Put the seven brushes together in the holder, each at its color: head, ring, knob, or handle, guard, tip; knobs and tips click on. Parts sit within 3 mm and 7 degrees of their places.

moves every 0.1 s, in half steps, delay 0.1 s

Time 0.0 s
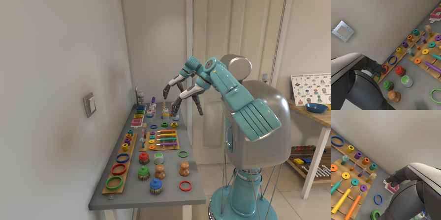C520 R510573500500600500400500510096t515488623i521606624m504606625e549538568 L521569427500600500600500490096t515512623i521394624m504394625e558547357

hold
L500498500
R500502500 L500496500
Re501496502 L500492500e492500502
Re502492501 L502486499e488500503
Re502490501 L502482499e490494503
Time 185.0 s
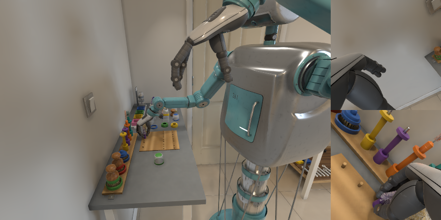C520 R459629488500600500402500481010t516531624i525556626m506557625e552582512 L518514341500600500598500522096t515512623i521394624m504394625e571505293

Rt500509498i499495498m500497498
R502490499t501511497i499493498
R502468499m500496498
R500440500i498492497m499494497
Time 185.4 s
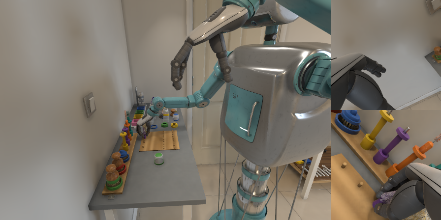C520 R459628488500600500402500481008t515533624i524556626m506557625e552582512 L518514341500600500598500522096t515512623i521394624m504394625e571505293

R500414500
R498398501
R498392499t501511497m500495498
R493392496t501513496m500495498
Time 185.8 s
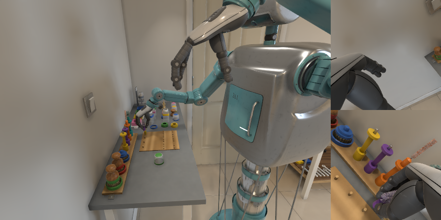C520 R459612488500600500402500481007t515533624i524555625m506556625e550579515 L519514341500600500598500522096t515512623i521394624m504394625e571505293

R487394489t501514496m500494498
R476400480i498492497
R462410467
R444434456
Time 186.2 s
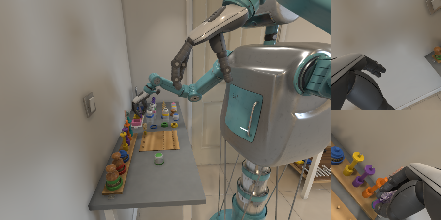C520 R456590485500600500402500481007t515534624i524555625m506556625e540572516 L519514341500600500598500522096t515512623i521394624m504394625e571505293

R428468444
R424502439
R429532441
R448548455
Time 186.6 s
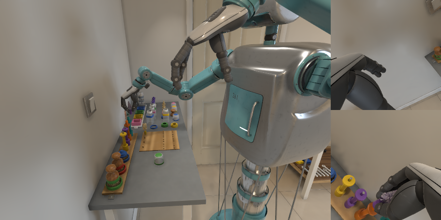C520 R443581474501600500402501481007t515534624i524555625m506556625e525565505 L518514341500600500598500522096t515512623i521394624m504394625e571505293

R473550477
R492538494
R500520500
R500506500
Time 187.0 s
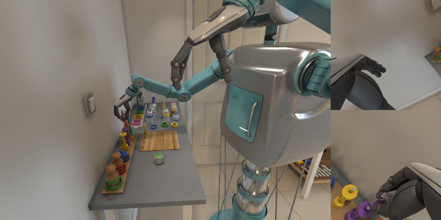C520 R435590468500600500402500481007t515534624i524555625m506556625e522566498 L518514341500600500598500522096t515512623i521394624m504394625e571505293

hold
hold
R500514500496500501500
R500528500
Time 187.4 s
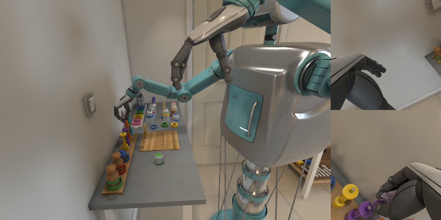C520 R435591468500600500402500481007t515534624i524555625m506556625e523566498 L518514341500600500598500522096t515512623i521394624m504394625e571505293

R500534500496500501500
R500528500
R500516500t501514495m500493496
hold
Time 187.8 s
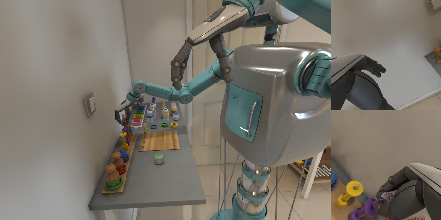C520 R435597468499600497402499481007t515534624i524555625m506556625e525568498 L518514341500600500598500522096t515512623i521394624m504394625e571505293

hold
R502510499t501513496m500494497
R502520501t502516495i498491497m499492497
R504526501t502517494i498490496m499492496
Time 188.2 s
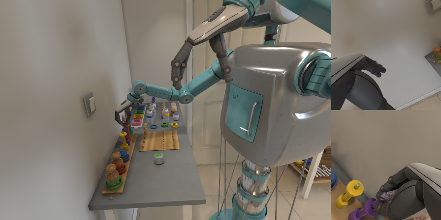C520 R435598468499600497402498481007t515534624i524555625m506556625e525569498 L519514341500600500598500522096t515512623i521394624m504394625e571505293

R504530501t502520493i497488496m499490496
R504532501t502522492i497488495m500490495
R505536503t502523491i496488495m500490495
R505536503
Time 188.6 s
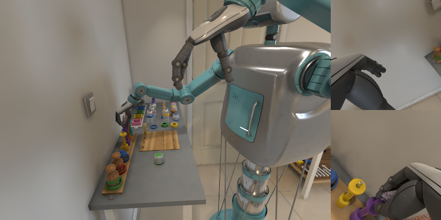C520 R436600468498600497402497481005t515534624i525554625m506555624e526570498 L519514341500600500598500522096t515512623i521394624m504394625e571505293

R502526501t503524491
R502516501
R500506500
R498496501
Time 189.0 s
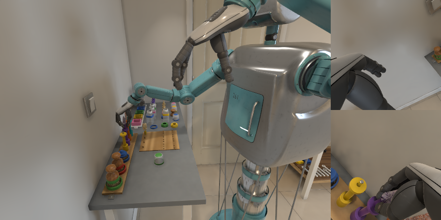C520 R436601468498600497402498481006t515534623i523554625m506556624e526570498 L519514341500600500598500522096t515512623i521394624m504394625e571506293

R498488501
R498486501
hold
hold
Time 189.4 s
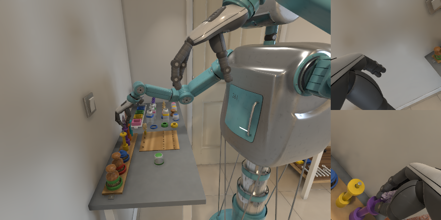C520 R435599468499600497402499481006t516535624i523555626m506556625e525569498 L519514341500600500598500522096t515512623i521394624m504394625e571505293

R500500500
hold
R500504500t501512496i499493497m500494497
R500512500500498500500t500499500i500499500m500499500
R500514500i500501500m500501500
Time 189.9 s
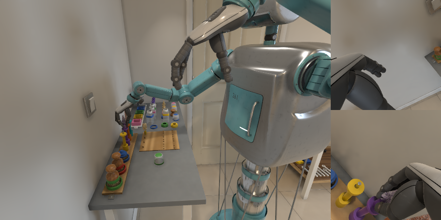C520 R435599468499600497402499481006t516534624i524555626m506556625e525569498 L519514341500600500598500522096t515512623i521394624m504394625e571505293

Rt500499500i499502500m500502500
Rt500499500i499502500m500503500
Rt500498500i499503500m500503500
Rt500491500i500512499m500510500
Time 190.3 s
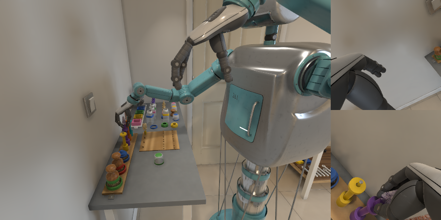C520 R435601468499600497402499480011t516532624i523558626m506559625e525570498 L519514341500600500598500522096t515512623i521394624m504394625e571505293

Rt500485500i500518499m500515500
Rt500489500i501514499
Rt500495500i500507500
hold
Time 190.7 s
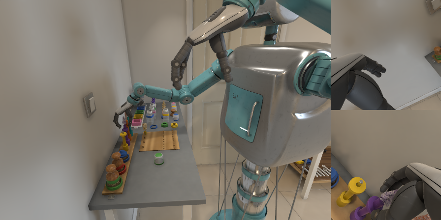C520 R435601468499600497402499480039t515520624i524574625m506573625e525570498 L519514341500600500598500522096t515512623i521394624m504394625e571505293

R500496500t500499500i500502500m500502500
R500480500t500493500i500507500m500507500
R500458500
R500432500
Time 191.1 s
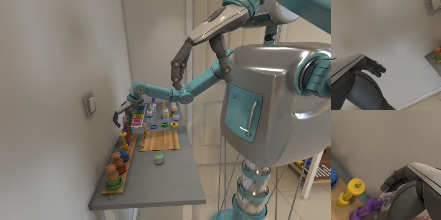C520 R435598468499600497402499480046t515517624i524578625m506578625e525569498 L518514341500600500598500522096t515512623i521394624m504394625e571505293

R504414505m500502500
R514412521
R531424541502500499500
R545450564
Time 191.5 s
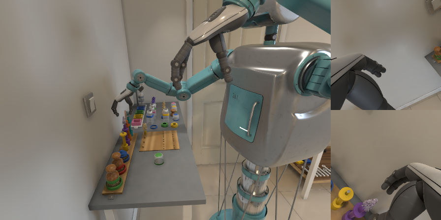C520 R437581471499600498402499480053t515513624i523581625m506581625e522564500 L518514341500600500598500522096t515512623i521394624m504394625e571505293

R556474578
R560492580
R560506580501500498500
R552530572
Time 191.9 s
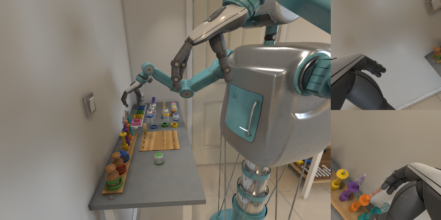C520 R449576487499600498402499480053t515513624i523581625m506581625e529564513 L519514341500600500598500522096t515512623i521394624m504394625e571505293

R545556562
R534580544502502499500
R521592531
R511598518
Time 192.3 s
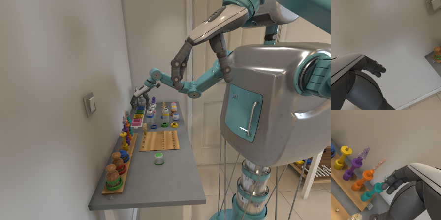C520 R458589499499600500402499481053t515513624i523581625m506581625e543569522 L519514342500600500598500522096t515512623i521394624m504394625e571505293

R507592509e531532485
R502572501
R500550500
R500526500
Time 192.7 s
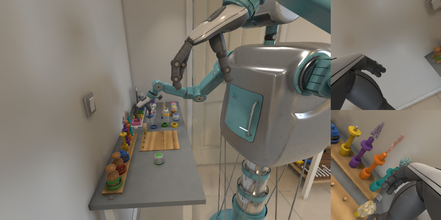C520 R459606501500600500402500481053t515513624i523581625m506581625e550575520 L519514341500600500598500522096t515512623i521394624m504394625e571505293

hold
hold
hold
R500524500t500506500i500495500m500495500
R500550500
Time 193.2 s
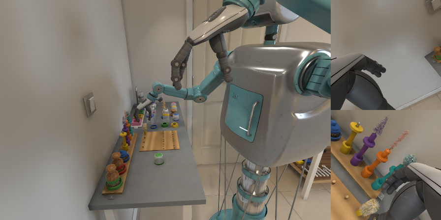C520 R459608501500600500402499481053t515513624i523581625m506581625e551576520 L519514341500600500598500522096t515512623i521394624m504394625e571505293

R502568499i500495500
R500570500t500504500i500496500m500496500
R500564500t500503500i500496500m500496500
R499552498t500503500i500496500m500496500
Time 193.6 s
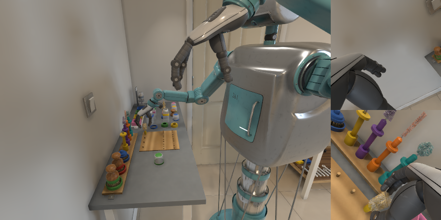C520 R459620501500600500402500481042t516519624i523575625m506576625e553579517 L519514341500600500598500522096t515512623i521394624m504394625e571505293

R500536500t500503500i500496500m500496500
R500522500t500503500i500496500m500496500
Rt499503500i500496500m500496500
Rt499503500i500496500m500496500
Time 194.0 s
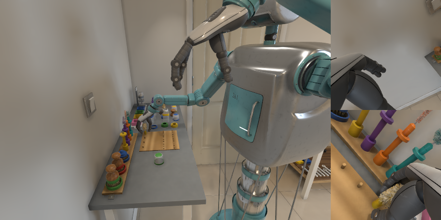C520 R459629501500600500402500481034t516522624i523571625m506571625e554581515 L519514341500600500598500522096t515512623i521394624m504394625e571505293

R500500500t500503500i500496500m500496500
Rt500503500i500496500m500496500
Rt500504500i500496500m500496500
Ri500496500m500496500
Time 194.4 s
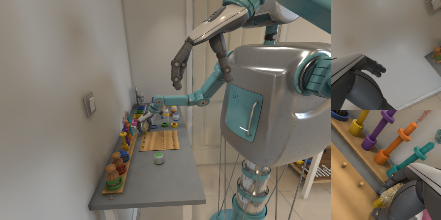C520 R459629501500600500402499481026t515525624i523566625m506566625e554581515 L519514341500600500598500522096t515512623i521394624m504394625e571505293

Rt500504500i500496500m500496500
Rt500504500i500496500m500496500
Rt500504500i500496500m500496500
Rt500504500i500496500m500496500
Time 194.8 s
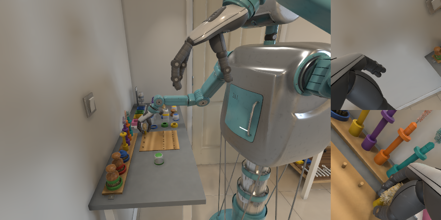C520 R459629501500600500402500481017t515529624i523561625m506561625e554581515 L519514341500600500598500522096t515512623i521394624m504394625e571505293

Rt500504500i500496500m500496500
Rt500504500i500495500m500496500
Rt500501500i500499500m500499500
Rt500506498i499498498m500498498
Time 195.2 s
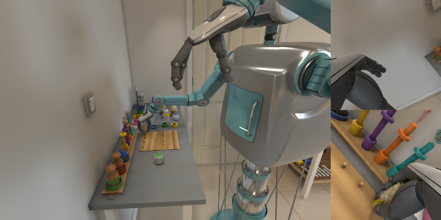C520 R459629501499600500402499481010t515532625i524557626m506558626e554581515 L519514341500600500598500522096t515512623i521394624m504394625e571505293

Rt501512496i499495498m500495497
R500488500t501516494i499493497m499493496
R502466499t501514495
R504444486t501513496i498492497
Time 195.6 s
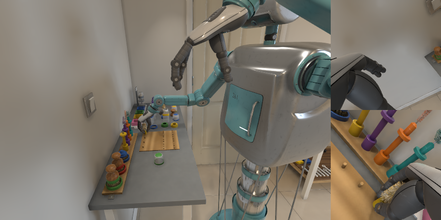C520 R459628501500600500402500481008t515534624i524557625m507557625e554581515 L518514341500600500598500522096t515512623i521394624m504394625e571505293

R508428462m500493497
R512424438
R515428423
R517434414
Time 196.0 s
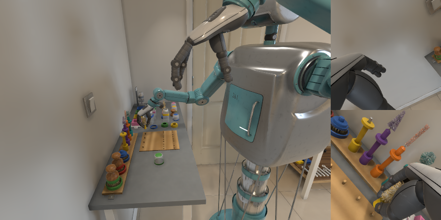C520 R460614494499600500402499481007t515535624i523557625m506557625e553580516 L519514341500600500598500522096t515512623i521394624m504394625e571505293

R518436412
R514436411
R508436410
R494438412
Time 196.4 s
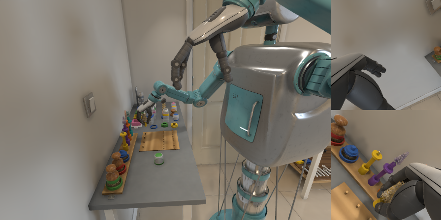C520 R464601475499600500402499481007t515535624i523557625m506557625e547581510 L519514341500600500598500522096t515512623i521394624m504394625e571505293

R474440416
R447452432
R418468455
R400486477
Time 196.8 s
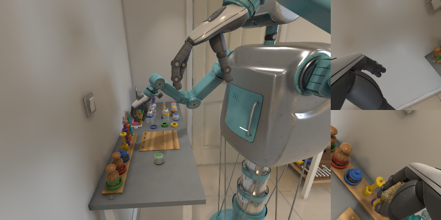C520 R459588458500600500402500481007t515535624i523557625m506557625e534577498 L519514341500600500598500522096t515512623i521394624m504394625e571505293

R395500489
R413514496
R448528498
R475528501
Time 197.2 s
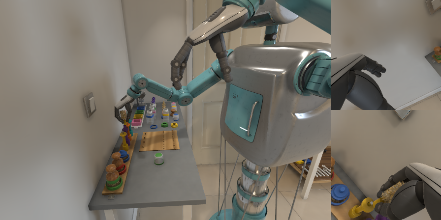C520 R439588454501600500402501481007t515535624i523557625m506557625e522568489 L518514341500600500598500522096t515512623i521394624m504394625e571505293

hold
hold
hold
R499516502499500502500
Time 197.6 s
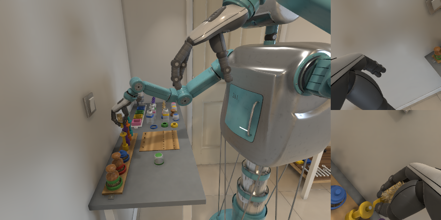C520 R436591454500600500402500481007t515535624i523557625m506557625e521568488 L519514341500600500598500522096t515512623i521394624m504394625e571505293

R499532502497500503500
R499536504
R501530502
R500518500
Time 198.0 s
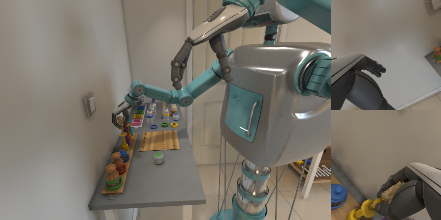C520 R435596455498600498402498481007t515535624i523557625m506557625e523570488 L519514341500600500598500522096t515512623i521394624m504394625e571505293

hold
R502508499
hold
hold
R500494500
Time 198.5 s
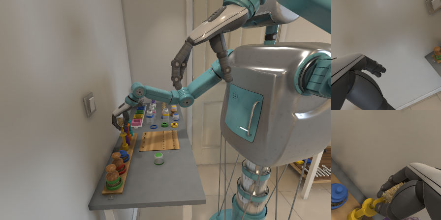C520 R435597455498600498402497481007t515535624i523556625m506557625e523570488 L519514341500600500598500522096t515512623i521394624m504394625e571505293

R500478500
R500468500
R501468502
R500480500
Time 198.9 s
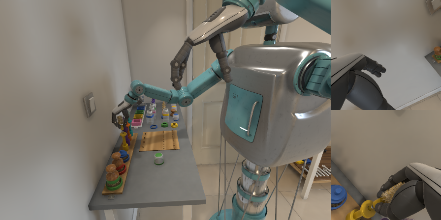C520 R435594455498600498402498481007t515535624i523556625m506557625e522569488 L518514341500600500598500522096t515512623i521394624m504394625e571505293

R500492500
hold
hold
R500500500
R500506500
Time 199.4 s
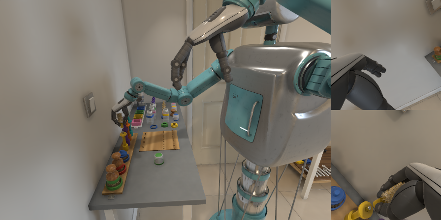C520 R436591455498600498402498481007t515535624i523556625m506557625e522568489 L519514341500600500598500522096t515512623i521394624m504394625e571505293

R502514499502500506500
R503522497504500507500
R502524499504500505500
R500524500501500504500
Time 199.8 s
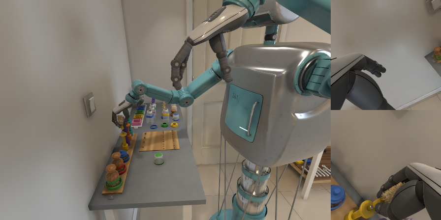C520 R436594454495600500402495481007t515535624i523556625m506557625e523570489 L519514341500600500598500522096t515512623i521394624m504394625e571505293

R500522500
R500516500
R500508500
hold
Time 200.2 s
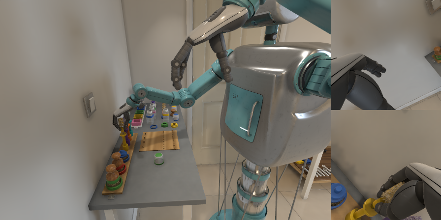C520 R436598454494600500402494481007t515535624i523556625m506557625e525572489 L519514341500600500598500522096t515512623i521394624m504394625e571505293

hold
R502512499t501516495i499492497m500492497
R502522501t502522492i498489496m499489495
R504528501t502523491i498488496
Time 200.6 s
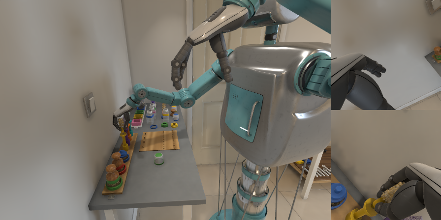C520 R436599454493600500402493481007t515535624i524556625m507557625e525572489 L519514341500600500598500522096t515512623i521394624m504394625e571505293

R504530501m499488494
R504536501
R505540503i497489495m500489495
R505540503t503522491
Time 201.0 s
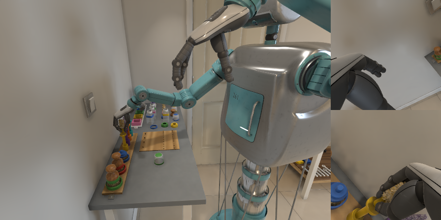C520 R436601454492600500402492481005t515536623i524555625m506557624e526573489 L519514341500600500598500522096t515512623i521394624m504394625e571505293

R503530503
R502520501
R501508502
R498498501
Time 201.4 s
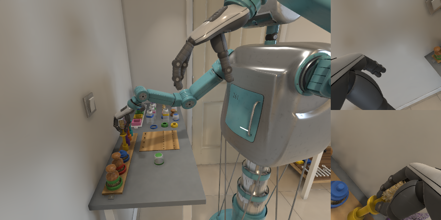C520 R436601454492600500402493481005t515536623i524556625m506557624e527574489 L519514341500600500598500522096t515512623i521394624m504394625e571505293

R498490501
R498490499
hold
hold
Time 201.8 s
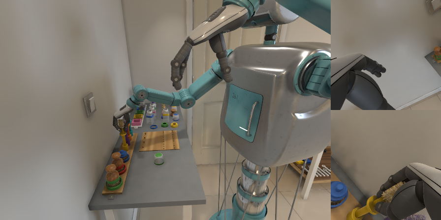C520 R436600454494600500402494481006t516536623i524556625m506557625e526573489 L519514341500600500598500522096t515512623i521394624m504394625e571505293

hold
R500504500t501512496i499494498m500494497
R500510500500498500500t501500500i500499500m500499500
Rt500499500i500501500m500501500
Rt500499500i499502500m500502500
Rt500499500i499502500m500503500
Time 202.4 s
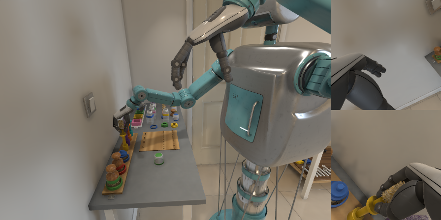C520 R436601454494600500402494480008t516534624i525557625m506558625e526573489 L519514341500600500598500522096t515512623i521394624m504394625e571505293

Rt500498500i500503500m500503500
Rt499490500i500510500m500510500
Rt499485500i500516499m500515500
Rt500489500i500513500m500512500
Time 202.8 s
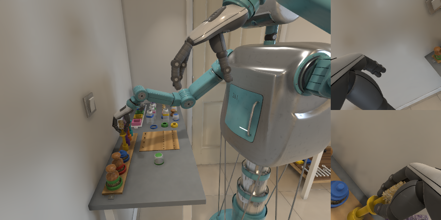C520 R436601454494600500402494480016t516531624i524561625m506562625e526573489 L519514341500600500598500522096t515512623i521394624m504394625e571505293

Ri500507500
hold
Rt500499501
hold
hold
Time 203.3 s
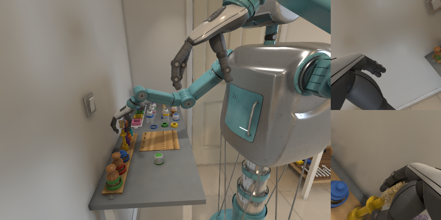C520 R436601454494600500402494480039t515520624i524574625m506574625e526573489 L519514341500600500598500522096t515512623i521394624m504394625e571505293

R500480500t500494500i500506500m500506500
R500454500t500489500i500512501m500512501
R500426500t500484500i500517501m500516501
R503408503t500487500i500513500
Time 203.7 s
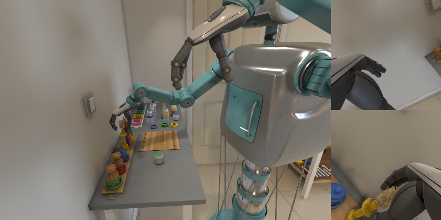C520 R436595454494600500402494480054t515513625i524582626m507582625e525572489 L518514341500600500598500522096t515512623i521394624m504394625e571505293

R516406518499496498500
R531422537499492498500
R549462557501488498500
R562498570501486498500
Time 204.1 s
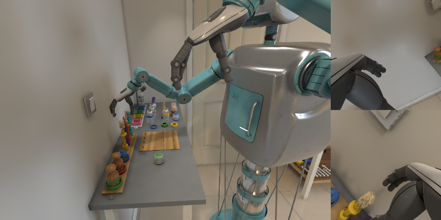C520 R440577460494600500403494476074t515502625i524592625m507591626e521567493 L518514341500600500598500522096t515512623i521394624m504394625e571505293

R568520576499484498500
R568528578499484498500
R565532581501484496500
R561532582501482496500
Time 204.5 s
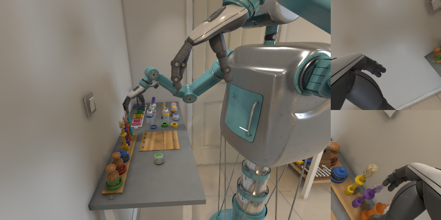C520 R454581476495600500406495465074t515502625i524592625m507591626e533571508 L519514341500600500598500522096t515512623i521394624m504394625e571505293

R555534584499482496500
R548534588499482498500
R539536593501482498500e558498544
R531536595501480496500e545494535
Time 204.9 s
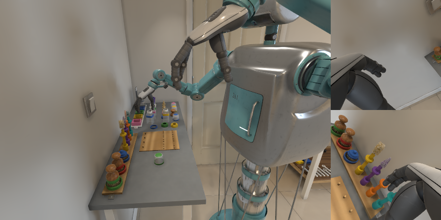C520 R465588494497600499412497453074t515502625i524592625m507591626e548573521 L519514341500600500598500522096t515512623i521394624m504394625e571505293

R521540596501480496500
R513542596501480498500
R509554589501482498500
R506566579501484498500
